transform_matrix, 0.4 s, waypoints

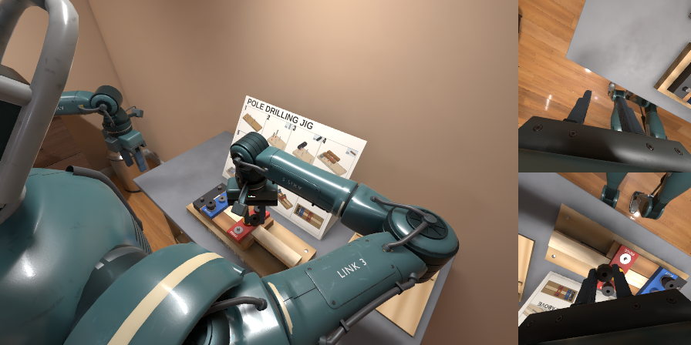R 366 -112 123, 0 -1 -100, -45 90 -1, 27. L 364 306 142, -1 0 -100, 1 -100 0, 47. Base. Camera 35 -318 618, 65 37 -66, 48 -88 -2
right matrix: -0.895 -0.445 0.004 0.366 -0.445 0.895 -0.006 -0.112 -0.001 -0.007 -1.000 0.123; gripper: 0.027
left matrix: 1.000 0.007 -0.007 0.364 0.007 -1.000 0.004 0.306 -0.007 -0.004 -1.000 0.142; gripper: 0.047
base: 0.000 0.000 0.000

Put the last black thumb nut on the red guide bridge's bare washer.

right matrix: -0.849 -0.528 0.004 0.357 -0.528 0.849 -0.002 -0.092 -0.002 -0.004 -1.000 0.126; gripper: 0.000
left matrix: 1.000 0.007 -0.007 0.364 0.007 -1.000 0.004 0.305 -0.007 -0.004 -1.000 0.142
